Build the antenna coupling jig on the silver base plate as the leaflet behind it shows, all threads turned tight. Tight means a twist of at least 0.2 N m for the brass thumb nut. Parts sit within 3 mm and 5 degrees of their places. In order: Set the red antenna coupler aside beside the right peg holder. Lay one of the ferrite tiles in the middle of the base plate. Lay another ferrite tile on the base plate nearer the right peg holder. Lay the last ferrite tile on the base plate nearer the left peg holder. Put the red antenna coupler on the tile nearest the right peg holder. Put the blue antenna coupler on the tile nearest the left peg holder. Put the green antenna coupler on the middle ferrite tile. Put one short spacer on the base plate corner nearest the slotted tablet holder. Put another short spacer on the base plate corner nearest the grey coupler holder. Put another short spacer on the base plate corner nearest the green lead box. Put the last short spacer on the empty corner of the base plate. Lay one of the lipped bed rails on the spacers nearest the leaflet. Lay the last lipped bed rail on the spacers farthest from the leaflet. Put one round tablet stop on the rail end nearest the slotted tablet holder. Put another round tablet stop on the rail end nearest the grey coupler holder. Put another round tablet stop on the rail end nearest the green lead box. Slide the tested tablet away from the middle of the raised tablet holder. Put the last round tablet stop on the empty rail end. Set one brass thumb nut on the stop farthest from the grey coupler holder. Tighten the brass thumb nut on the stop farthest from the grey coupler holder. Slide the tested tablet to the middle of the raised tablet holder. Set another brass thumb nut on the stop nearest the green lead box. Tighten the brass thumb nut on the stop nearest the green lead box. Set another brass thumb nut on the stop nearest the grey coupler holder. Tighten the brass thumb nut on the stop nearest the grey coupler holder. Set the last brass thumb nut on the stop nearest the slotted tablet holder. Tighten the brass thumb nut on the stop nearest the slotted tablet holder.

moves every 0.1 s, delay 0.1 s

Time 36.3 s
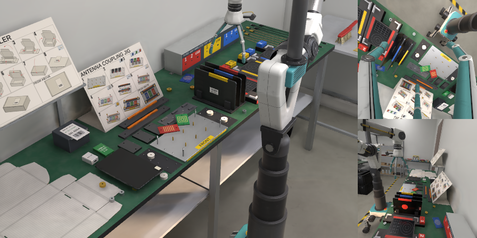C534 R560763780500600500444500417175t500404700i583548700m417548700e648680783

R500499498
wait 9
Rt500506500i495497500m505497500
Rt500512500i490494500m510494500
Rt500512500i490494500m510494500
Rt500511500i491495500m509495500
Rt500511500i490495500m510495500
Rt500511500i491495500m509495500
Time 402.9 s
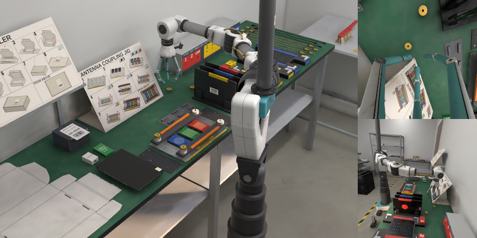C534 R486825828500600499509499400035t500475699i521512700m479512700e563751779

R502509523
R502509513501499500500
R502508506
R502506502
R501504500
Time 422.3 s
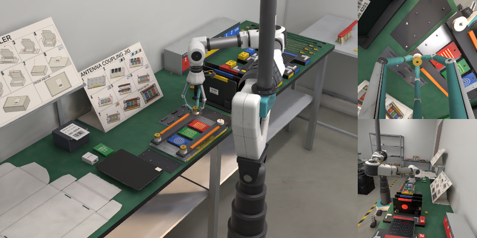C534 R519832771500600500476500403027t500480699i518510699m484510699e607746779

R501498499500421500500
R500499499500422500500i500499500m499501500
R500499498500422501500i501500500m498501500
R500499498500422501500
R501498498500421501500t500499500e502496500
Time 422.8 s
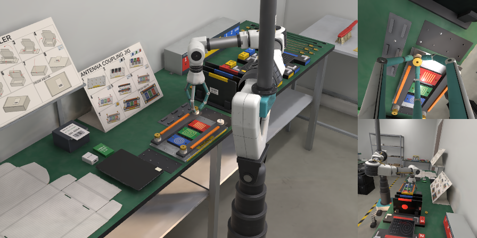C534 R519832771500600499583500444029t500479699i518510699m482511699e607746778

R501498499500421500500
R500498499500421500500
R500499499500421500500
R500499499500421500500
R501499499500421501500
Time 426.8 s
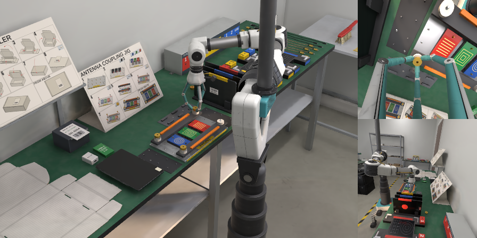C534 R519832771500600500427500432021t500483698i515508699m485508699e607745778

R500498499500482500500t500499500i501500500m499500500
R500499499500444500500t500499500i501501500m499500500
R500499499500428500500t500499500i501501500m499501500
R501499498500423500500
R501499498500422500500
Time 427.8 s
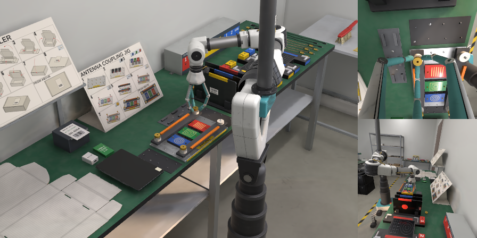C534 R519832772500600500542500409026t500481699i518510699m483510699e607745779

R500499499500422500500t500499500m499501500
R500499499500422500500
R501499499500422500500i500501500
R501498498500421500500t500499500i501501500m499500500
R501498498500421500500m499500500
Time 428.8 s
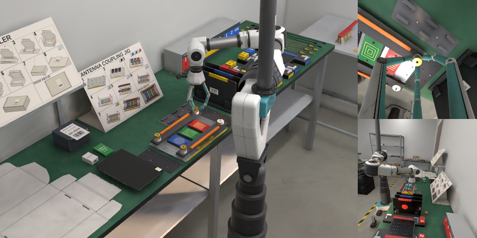C534 R519832772500600500547500588029t500479699i518511699m482510699e606746779

R501498498500422500500e501496500
R501499498500421500500
R500499499500421500500t500501500i498499500m502499500
R500499499500421500500t500504500i496498500m504498500
R500499499500425500500m504498500
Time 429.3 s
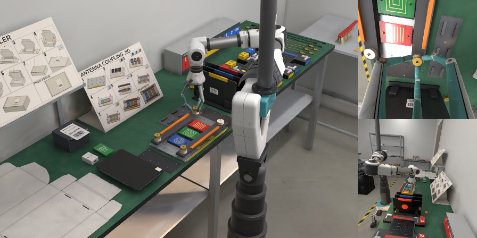C534 R519832771500600500442500582029t500479699i518510699m482510699e607745779

R500498499500446500500t500503500
R501499498500470500500i497497499m504498499
Rt500506498i492493497m509495497
Rt500508497i489491495m512494495
R500498499
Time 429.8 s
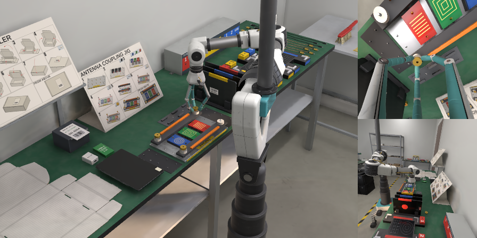C534 R519832771500600500403500525022t500483699i515509699m485508699e607745778

Ri490493496
R500498499500513500500m511495496
R501498499500537500500
R501498499500559500500
R500498499500572500500i488496496m509493497
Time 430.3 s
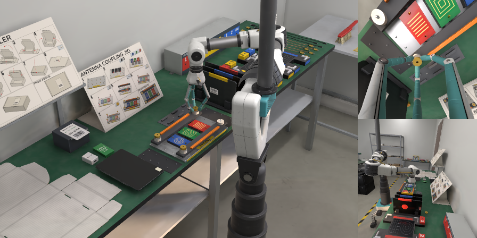C534 R519832771500600500407500538021t500483698i516507699m486509699e607745779

R500498499500577500500
R500498498500578500500
R501498499500579500500
R500498499500579500500
R501498499500579500500
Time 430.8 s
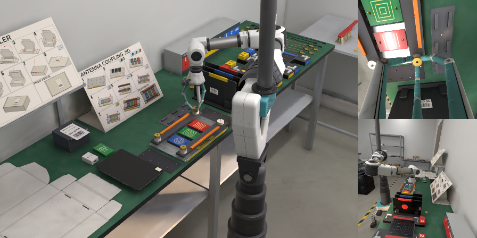C534 R519832771500600500487500599021t500483698i515508699m486509699e607745779

R500498498500578500500
R500498498500578500500
R500498498500579500500
R500498498500579500500
R500498498500579500500
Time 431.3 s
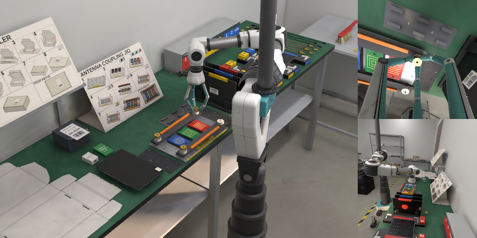C534 R519832772500600499583500556021t500483698i515508699m485509699e607746778

R500498498500579500500
R500498498500579500500
R500498498500579500500i488496496m510492496
R500498499500578500500
R500498499500578499500
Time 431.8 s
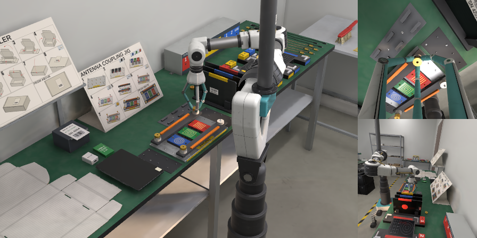C534 R519832771499600500587500451021t500483698i515508699m486509699e607746778

R500498499500578499500
R500498498500579500500e500496501
R500498498501579500500
R500498499501579500500
R500498499500579500500
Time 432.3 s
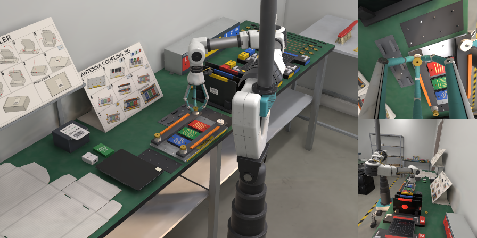C534 R519832771500600500496500400021t500483698i515508699m486508699e607745778

R500498499500579500500
R500498499500579500500
R500498499500552500500t500503499i494498498m505496498
R500498499500505500500t500501500i500500501m501500500
R500498499500461500500t500499500i501501500m499501500
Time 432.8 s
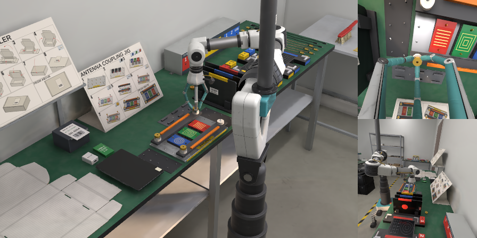C534 R519832771500600500411500455021t500483698i515508699m485508699e607746778

R501498499500434500500t500499500i501501500m498501500
R501499499500425500500
R501499498500422500500
R501499498500422500500
R500498498500421500500
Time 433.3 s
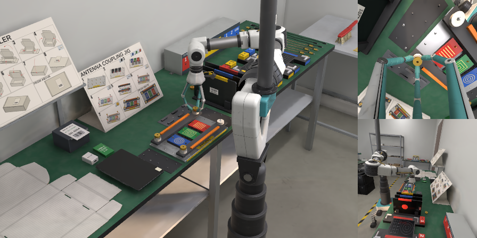C534 R519832771500600500467500406025t500481699i517510699m483509699e607746778

R500499499500421500500t500501500
R500499499500421500500
R501499499500422500500
R501498498500422501500
R501498498500421501500
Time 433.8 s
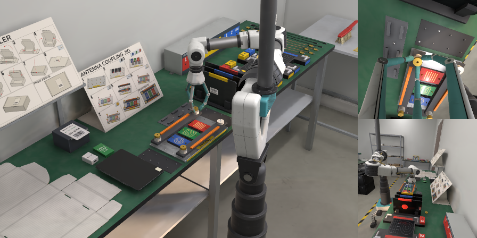C534 R519832772500600500569500428025t500481699i517510699m483510699e607746778

R501498499500421501500
R500499499500421500500
R500499499500422500500
R500499498500422500500
R500499499500421500500e501497501
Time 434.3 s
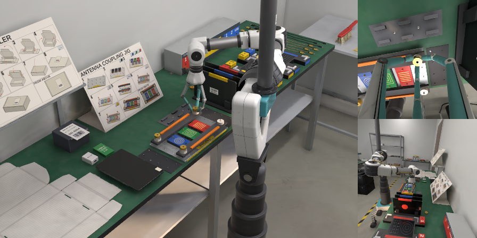C534 R519832771500600499595500530026t500481699i517510699m483510699e607746778

R501499498500421500500
R500498499500421501500
R501498499500422501500
R501498499500422500500
R501499498500421500500
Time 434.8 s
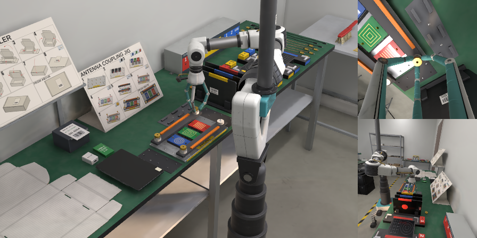C534 R519832771500600500516500599026t500481699i517510699m483510699e607745779

R500499499500421500500
R500499499500421500500t500499500
R500498499500422500500t500503500i495497499m505497499
R500498499500435500500t500508498i489494497m511494497
R500499498500458500500t500509498i489494496m512494496
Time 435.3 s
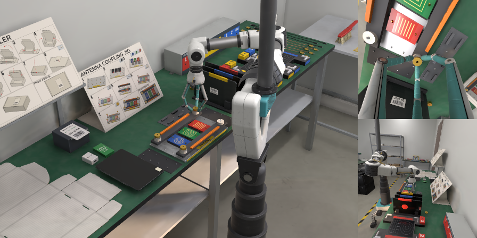C534 R519832772500600500413500550023t500482699i515509699m484508699e607746779

Rt500506498i493494497m509496497
Rt500504499i495495498m506497498
Ri496495498
Rm507497498
R501498499500504500500i496494498
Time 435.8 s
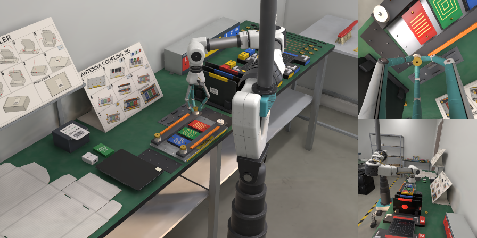C534 R519832771500600500403500525021t500482699i514509699m485508699e606746779

R501498499500523500500
R501498499500545500500
R501499498500562500500
R500499498500570500500
R500499498500572500500i493497498m505495498
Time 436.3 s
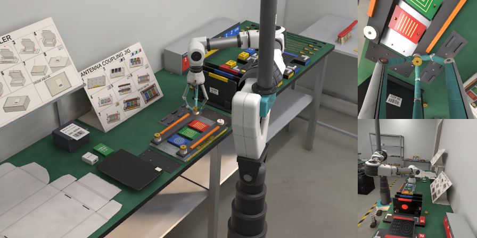C534 R519832772500600500426500568022t500482699i516508699m486509699e607746778

R500498498500573500500t500505498i492496497m506494497
R500498498500573500500t500507498i491496497m507493497
R500499498501573500500i491495497m508493497
R500498498501573500500i490494497m509493497e501496501
R500498498501573500500t500507498
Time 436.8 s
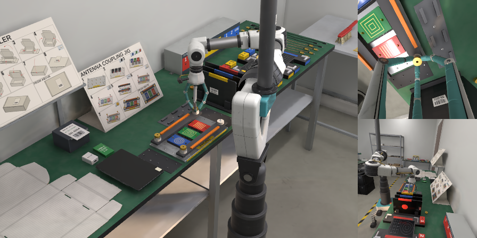C534 R519832772500600500519500598021t500483699i515508698m486509699e607746778

R500498499500573500500
R500499499500573500500i491494497m509492496
R500499499500573500500
R500498499500573500500
R500498499501573500500
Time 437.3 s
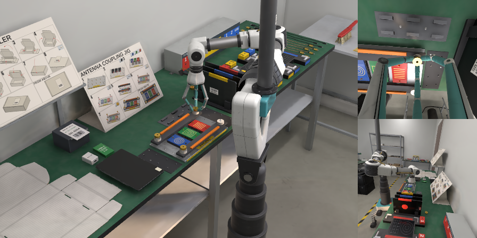C534 R519832771500600499597500524021t500483698i515508699m485509699e607745779

R500498499501573500500
R500498499501573500500
R500499499500573500500
R500499499500573500500
R500499499500573500500
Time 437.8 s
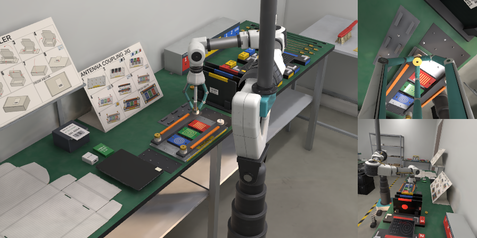C534 R519832771500600500571500430021t500483698i515508699m485508699e607746778

R500498499500574500500
R500498499501574500500
R501498499500573500500
R501499499500573500500
R501499499500573500500
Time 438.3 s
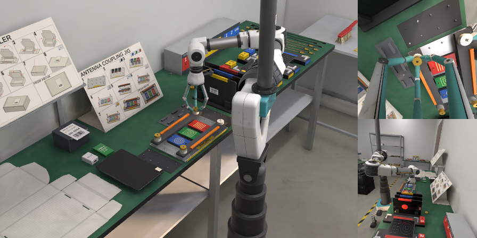C534 R519832771500600500476500403021t500483699i515508699m486509699e607746778

R501498499500573500500i489496497m508491497
R501498499500573500500
R501499498500570500500
R501499498500551500500i487498496m507494497
hold
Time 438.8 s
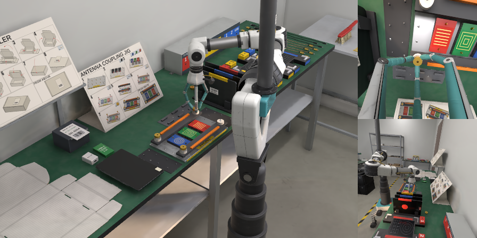C534 R519832772500600500409500459021t500483698i516505699m486508699e607746778

Rt500506498i488503497m506490497
R500498499500503500500t500506498i487504497m507488496
R500499499500500500500i486505497m506487496
Ri486506497
Rm506486496
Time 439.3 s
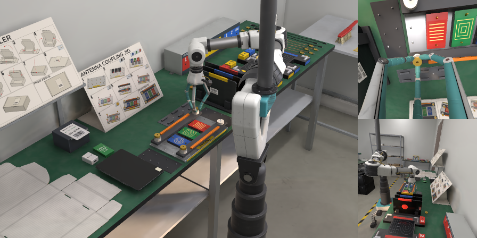C534 R519832771500600500404500473020t500484698i516504699m486510699e607746778

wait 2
Ri490500497m507490497
Rt500503499i495502499m503495499
Rt500499500i500501500m499500500
Ri501501500m499500500
Rt500498500i501501500m498501500
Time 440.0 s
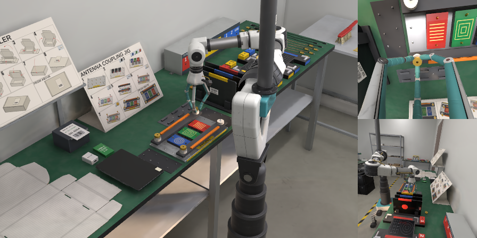C534 R519832771500600500404500473023t500482698i517505699m484510699e607746778

Rt500498500i501502500m498501500
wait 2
R501498498500499500500
R501498498500485500500
R501498498500466500500i501501500m499500500
R501499499500448500500t500499500i501502500
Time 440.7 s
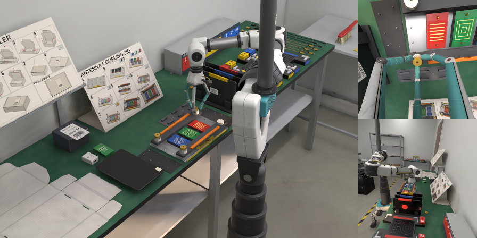C534 R519832771500600500406500466027t500480698i518507699m482511699e607746778

R500499499500439500500t500498501i501503500m498500500
R500499499501436500500t500498501
R500498498501435500500i501502501
R501498498500435500500t500499500m500501500
R501498498500435500500
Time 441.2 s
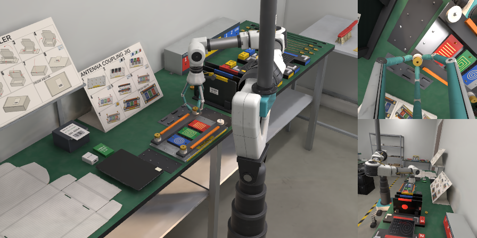C534 R519832771500600500464500407032t500478699i520511699m480511699e607746778

R501499499500450500500
R500499499500469500500
hold
hold
hold
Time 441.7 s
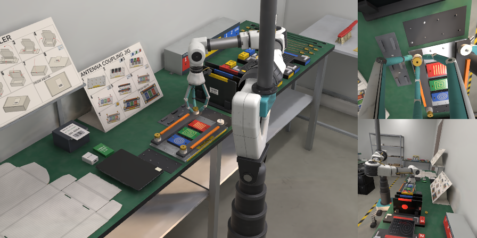C534 R519832771500600500518500402033t500477699i520511700m481512699e607746778

hold
Rt500503500i496498499m502498500
Rt500509500i495498499m503498500
Rt500504500i495498500m503498500
R500498498501501500500t500504500i496498500m503498500
R501498498501505500500t500499500i500500501m503498500
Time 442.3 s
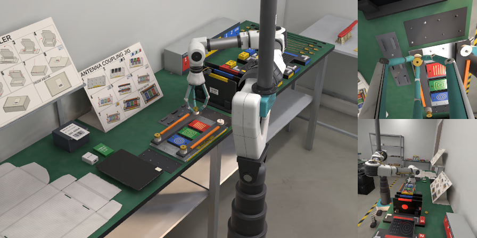C534 R519832771500600500518500402024t500482700i516509699m483510699e607746778

R500498498501510500500t500501500i499500500m500499500
R501499499500513500500t500512496i485492494m513493495
R501499499500515500500t500521492i474485489m524486490
R501499499500515501500t500519493i478487490m522487491
R501498498500516500500t500521492i475485489m523483489
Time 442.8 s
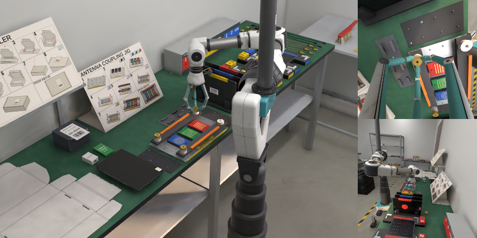C534 R519832771500600500505500400020t500484699i514508699m486510699e607747778

R501498498500516500500t500523491i470484486m525480487
R501498498500516500500t500526490i466483484m528477485
R501498498500515500500t500529488i463482481m530474483
R502498498500515500500i462482481m529473483
R502498498500516500500m528473483
